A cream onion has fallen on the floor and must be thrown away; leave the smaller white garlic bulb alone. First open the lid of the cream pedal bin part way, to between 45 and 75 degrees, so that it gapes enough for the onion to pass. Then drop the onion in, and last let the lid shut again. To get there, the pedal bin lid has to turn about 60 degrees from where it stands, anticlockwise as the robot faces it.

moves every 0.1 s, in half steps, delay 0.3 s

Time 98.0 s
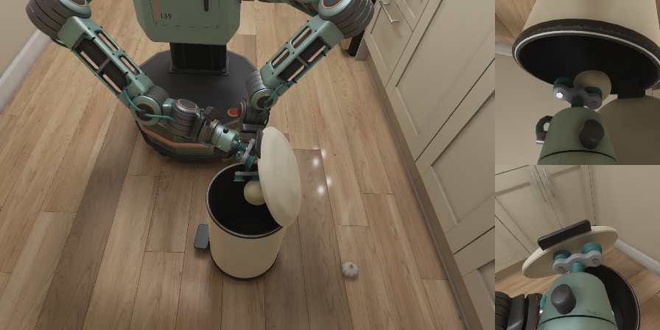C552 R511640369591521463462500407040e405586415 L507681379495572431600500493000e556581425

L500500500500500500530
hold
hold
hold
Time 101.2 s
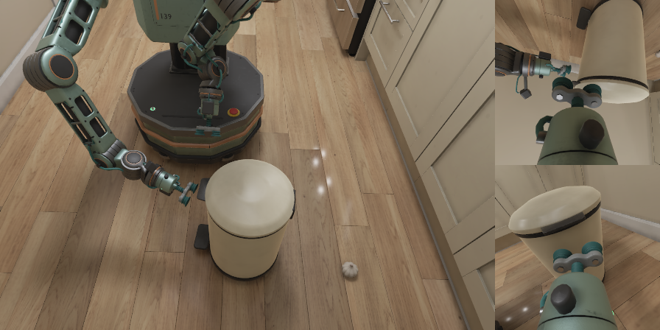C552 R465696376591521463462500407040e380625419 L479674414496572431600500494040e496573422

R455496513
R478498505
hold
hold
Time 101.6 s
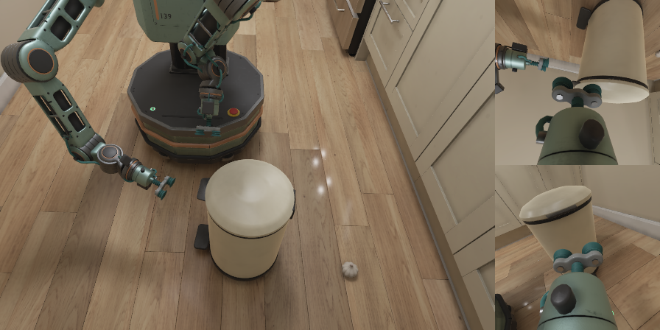C552 R450695380591521463462500407040e370622420 L479674414496572431600500494040e496573422

hold
hold
hold
hold
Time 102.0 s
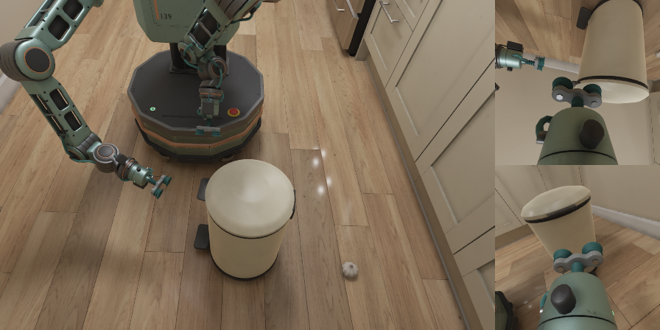C552 R449695380591521463462500407040e370622420 L479674414496572431600500494040e496573423

hold
hold
hold
hold
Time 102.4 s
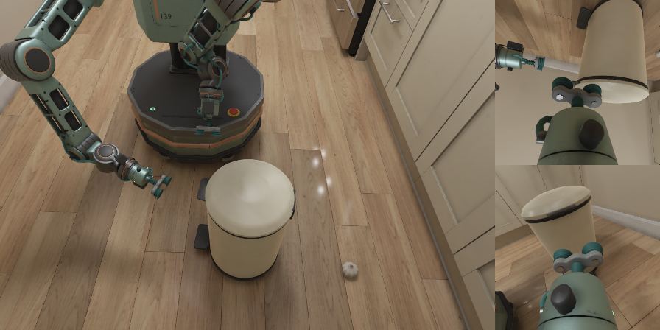C552 R449695380591521463462500407040e370622420 L479674414496572431600500494040e496573423

hold
hold
hold
hold
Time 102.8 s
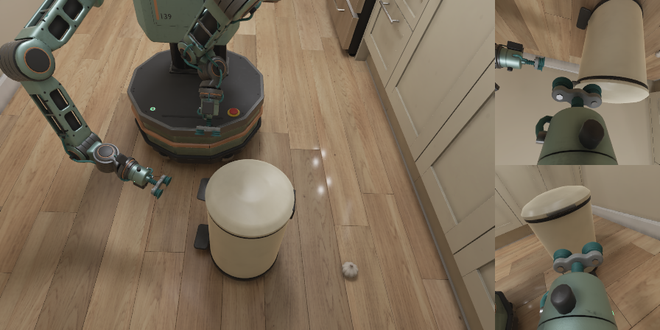C552 R449695380591521463462500407040e370622420 L479674414496572431600500494040e496573423

hold
hold
hold
hold
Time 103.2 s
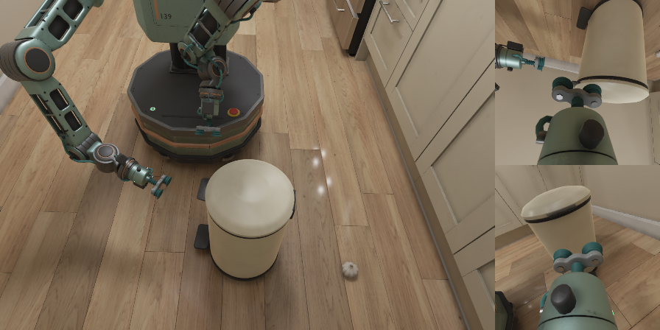C552 R449695380591521463462500407040e370622420 L479674414496572431600500494040e496573423

done
